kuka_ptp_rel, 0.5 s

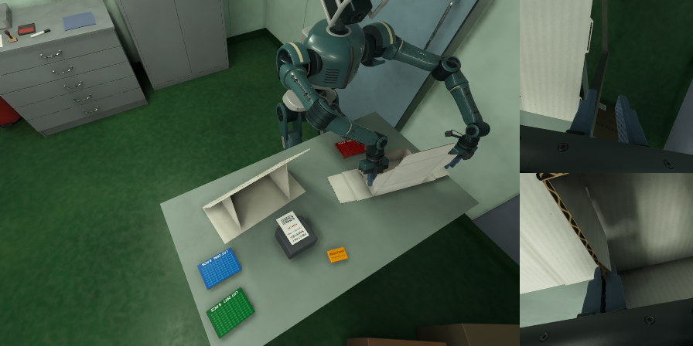R joints 96 10 -123 89 -111 57 -80, 528 -32 42, 41 -3 -91, 16 99 4, 2. L joints 83 44 -107 55 101 -60 0, 593 390 20, 15 -7 -99, 15 99 -4, 26. Torso joints 411. Base. Camera 852 -729 988, -50 24 -83, 41 91 1

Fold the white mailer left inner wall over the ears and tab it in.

R: PTP_REL {A1 -0.27, A2 -0.29, A3 1.47, A4 -3.38, A5 6.46, A6 0.87, A7 -6.55}
R: GRIP(0.2)
L: PTP_REL {A1 2.92, A2 1.75, A3 1.63, A4 1.98, A5 5.62, A6 -3.86, A7 -2.54}
L: GRIP(53.6)
SET_torso({t1 0.9})
